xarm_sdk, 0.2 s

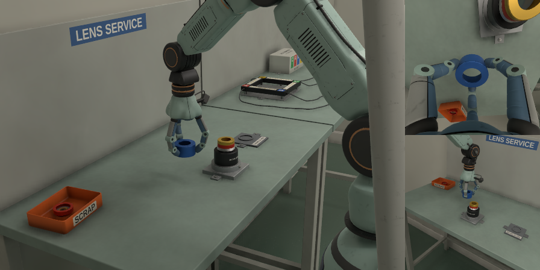R 498 -135 92, 1 0 -100, -78 62 -1, 51, tips 0 -35 145, 30 16 146, -29 15 146. Base. Camera -167 901 590, 47 -81 -35, -87 -50 -2
arm.set_servo_cartesian([498.4, -134.9, 92.2, -179.3, 0.2, -128.5])
arm.set_gripper_position(306)
arm.move_thumb(0.0, -34.8, 145.1)
arm.move_index(29.6, 15.5, 146.1)
arm.move_middle(-28.6, 15.5, 146.0)
base.move(0.0, 0.0, 0.0)

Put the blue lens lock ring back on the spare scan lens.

arm.set_servo_cartesian([473.1, -167.4, 123.2, -179.3, 0.2, -133.6])
arm.set_gripper_position(217)
arm.move_thumb(0.0, -5.5, 131.7)
arm.move_index(-11.2, -6.4, 119.3)
arm.move_middle(11.6, -6.6, 119.2)
